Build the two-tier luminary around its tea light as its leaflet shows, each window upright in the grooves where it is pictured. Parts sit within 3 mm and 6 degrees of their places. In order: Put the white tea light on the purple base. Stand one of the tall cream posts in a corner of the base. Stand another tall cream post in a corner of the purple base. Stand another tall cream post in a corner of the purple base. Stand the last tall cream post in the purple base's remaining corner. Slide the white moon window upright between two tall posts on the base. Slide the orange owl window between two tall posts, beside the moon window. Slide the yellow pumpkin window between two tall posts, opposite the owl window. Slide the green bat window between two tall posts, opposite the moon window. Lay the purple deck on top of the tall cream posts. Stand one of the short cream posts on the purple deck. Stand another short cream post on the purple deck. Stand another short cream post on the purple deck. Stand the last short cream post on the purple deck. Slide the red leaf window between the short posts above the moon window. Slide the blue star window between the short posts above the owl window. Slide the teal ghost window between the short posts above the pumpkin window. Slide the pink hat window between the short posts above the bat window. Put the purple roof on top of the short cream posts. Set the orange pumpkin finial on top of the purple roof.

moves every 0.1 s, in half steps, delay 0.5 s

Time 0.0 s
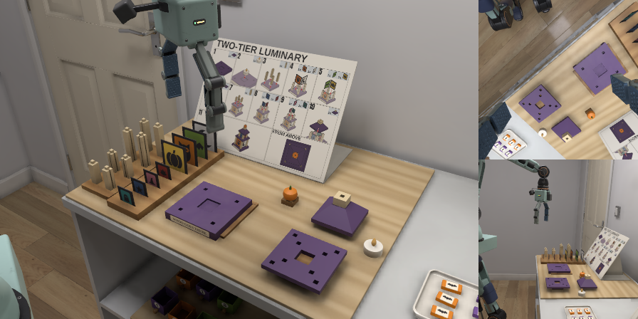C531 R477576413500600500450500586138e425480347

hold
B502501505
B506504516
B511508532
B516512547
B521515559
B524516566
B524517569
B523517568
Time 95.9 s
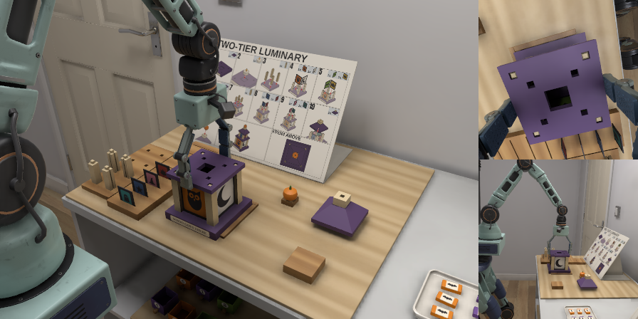C531 R477628452501600500443500418119e441493405

hold
hold
hold
R500498500
R500482500
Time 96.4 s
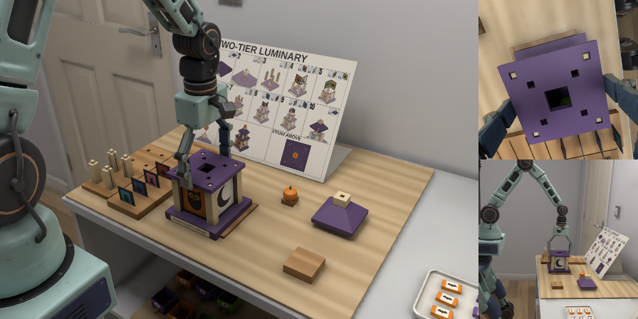C531 R477629452500600499443500418132e442494406

R499462501500500500494
R488450508e475482477
R474452516500500500475e469484482
R445474536
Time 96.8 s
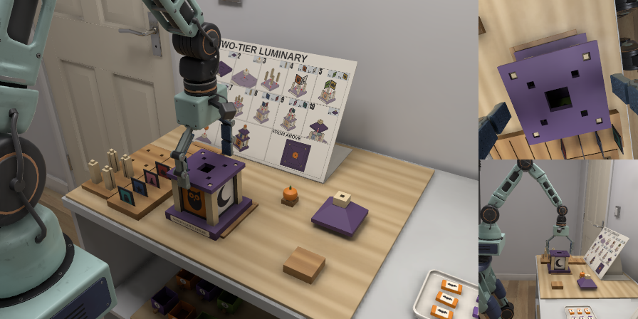C531 R477629452501600500443500418138e442493405

R421500551500500500466
R408514560
R408514560500500500472
R408514560
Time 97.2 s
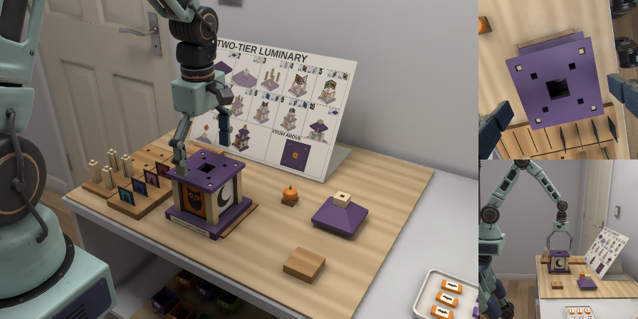C531 R476620453501600500443500418130e439491402

R408512560501500501466
R408514560
R408514560501500501471
R412514556e458526537
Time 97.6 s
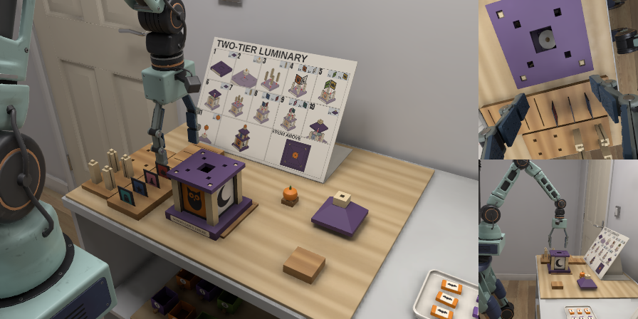C531 R456620466501600500443500418087e430492406

R420516552
R448528533500500500500
R479534512
R497524503
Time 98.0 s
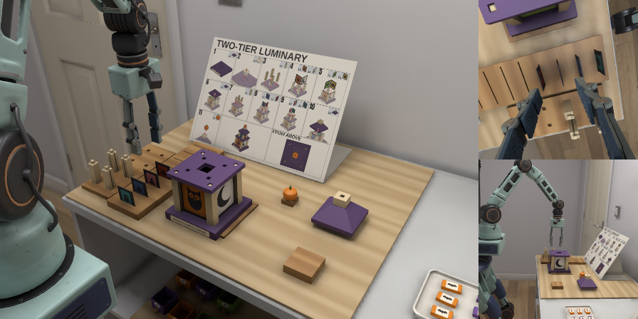C531 R437623479501600500443500418047e423496414

hold
hold
hold
R501510501
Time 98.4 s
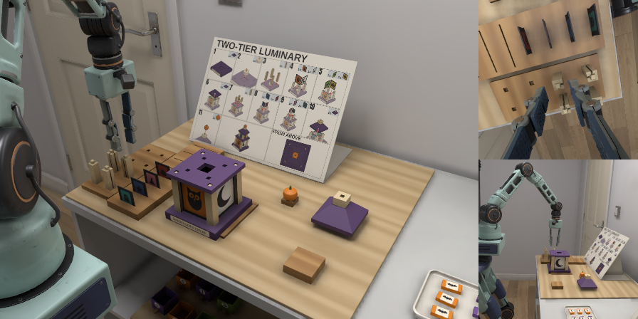C531 R425629487501600499443500418034e417502421

R503524503
R503536503
R500542503
R500538500
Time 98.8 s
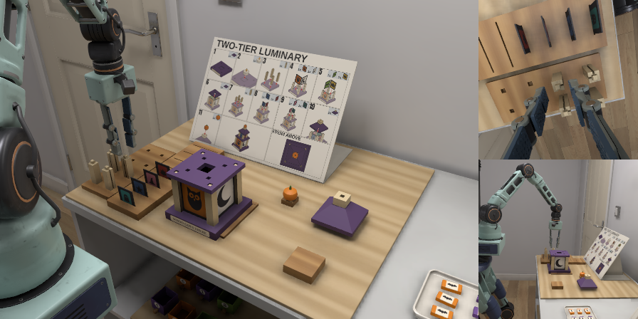C531 R425630487501600500443500418034e417502421

R500528500
R500514500
R500504500
hold
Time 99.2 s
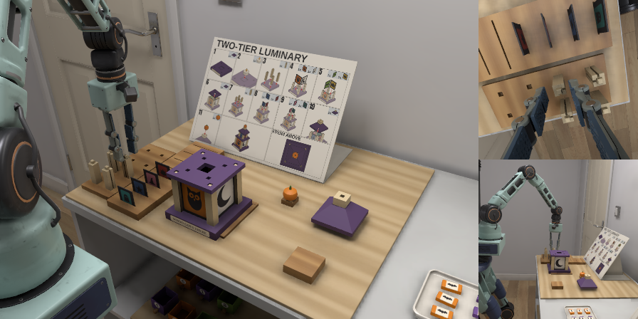C531 R425637488501600500443500418034e418506425

R500500500500500500474
hold
hold
hold
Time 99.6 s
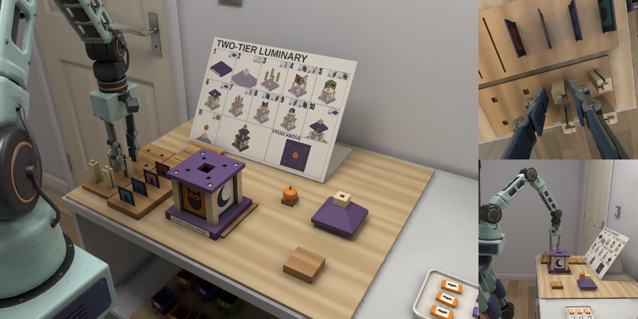C531 R425641488501600500443500418034e418507427

hold
hold
R500488500
R500468500
R506442497
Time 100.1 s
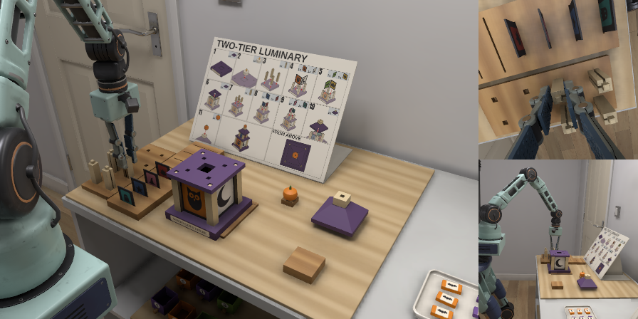C531 R425641488501600500443500418018e418508427

R514418492
R533408482
R554414470
R572434462
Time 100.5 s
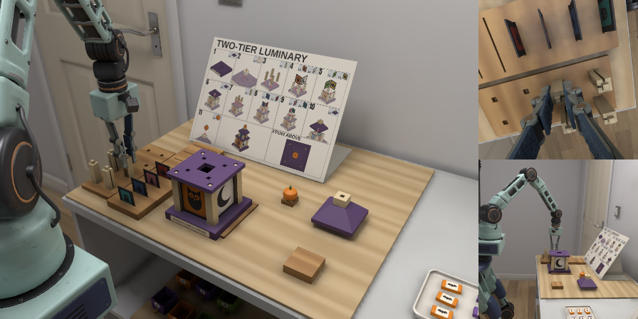C531 R425639488501600500443500418017e418506426

R584452455
R593468450e526476461
R597474448e525482465
R596476450e526486469
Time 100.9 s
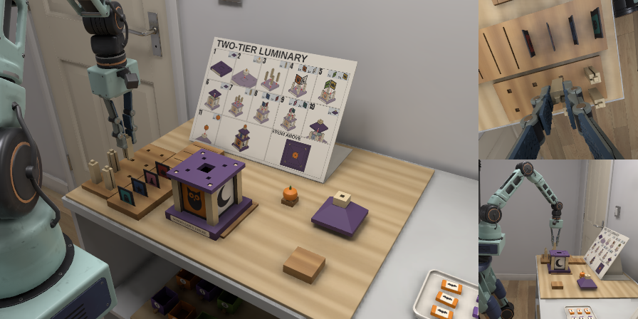C531 R430622485501600500443501418017e421496414

R597478448
R597478448
R599478450
R594484451
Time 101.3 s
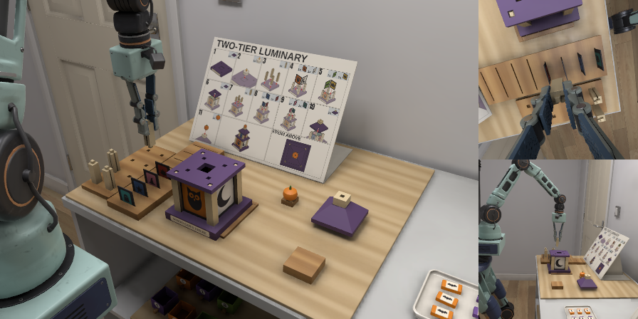C531 R449612475500600500443500418017e427491405

R590492453
R569510465
R536530482
R509532495
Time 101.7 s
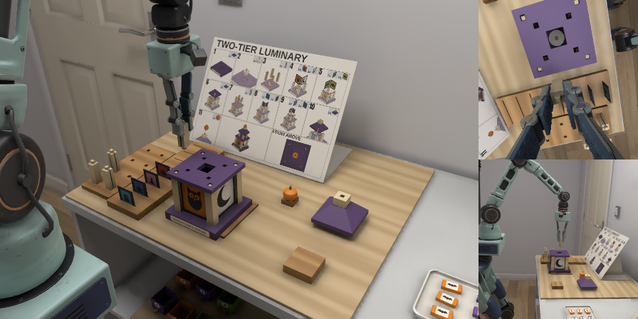C531 R470607463500600500443500418017e434488399

R499518499
hold
hold
hold
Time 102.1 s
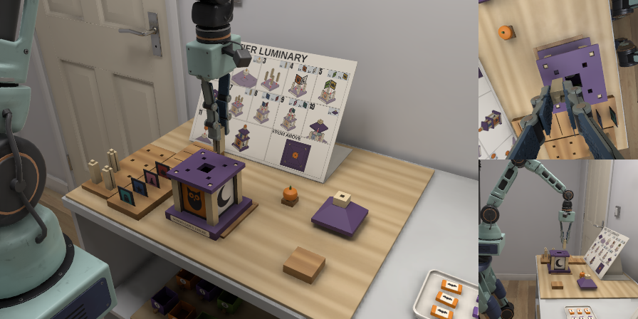C531 R487607454500600500443500418017e440489399

R500506500501500501500
R501514499
R501520499
R500518500
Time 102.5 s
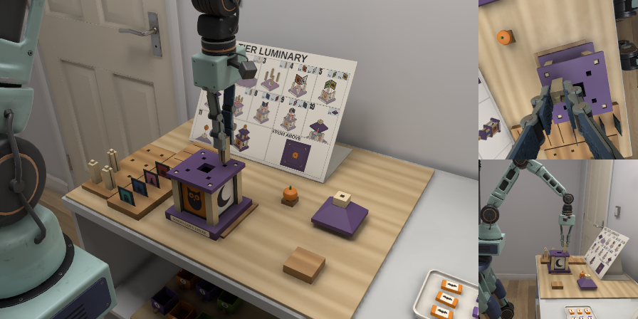C531 R487610454500600499443500418017e440490399

R499510499
hold
R501502499
hold
R500502500500500500516
